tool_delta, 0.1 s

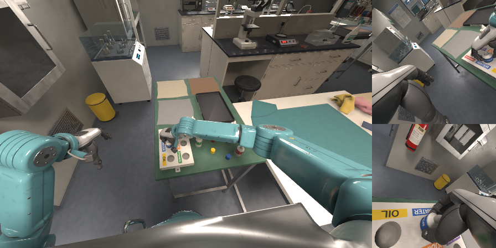R -91 573 347, 0 100 0, -81 0 58, 30, tips 15 23 125, 21 69 125, 4 68 125. L -298 407 217, 0 100 0, 14 0 -99, 96, tips 15 12 123, 21 -106 124, 4 -106 125. Base. Head -8 50. Camera 1427, 0 77 64, 100 0 0

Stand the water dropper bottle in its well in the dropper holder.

R500500500500500500503t500498500i500502500m500502500 L500500500 E499500
